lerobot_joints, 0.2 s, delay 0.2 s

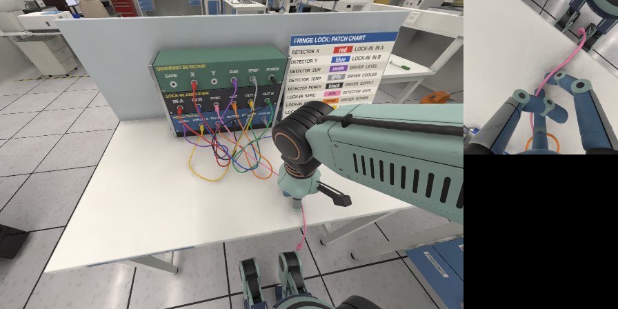R joints -16 -25 130 -21 66 -70, 266 -9 877, 2 -28 -96, -8 96 -28, 25, tips 0 28 103, 17 5 147, -14 6 146. Torso joints 36. Base. Head -9 49. Camera 96 198 1276, 65 -10 -75, -15 -99 0
{"j1.pos": -15.9, "j2.pos": -25.1, "j3.pos": 130.2, "j4.pos": -21.4, "j5.pos": 66.2, "j6.pos": -69.9, "grip.pos": 17, "thumb_x.pos": 0.0, "thumb_y.pos": 28.3, "thumb_z.pos": 102.5, "index_x.pos": 16.9, "index_y.pos": 5.4, "index_z.pos": 146.5, "middle_x.pos": -14.1, "middle_y.pos": 5.7, "middle_z.pos": 146.5, "t1.pos": 36.3, "forward.pos": 0.0, "left.pos": 0.0, "turn_left.pos": 0.0, "pan.pos": -8.6, "tilt.pos": 48.8}

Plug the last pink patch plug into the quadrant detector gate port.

{"j1.pos": -17.0, "j2.pos": -25.1, "j3.pos": 130.2, "j4.pos": -21.6, "j5.pos": 66.7, "j6.pos": -68.3, "grip.pos": 20, "thumb_x.pos": 0.0, "thumb_y.pos": 28.2, "thumb_z.pos": 102.3, "index_x.pos": 12.4, "index_y.pos": 14.7, "index_z.pos": 146.3, "middle_x.pos": -15.9, "middle_y.pos": 10.2, "middle_z.pos": 146.4, "t1.pos": 36.3, "forward.pos": 0.1, "left.pos": 0.0, "turn_left.pos": 0.0, "pan.pos": -8.8, "tilt.pos": 48.8}
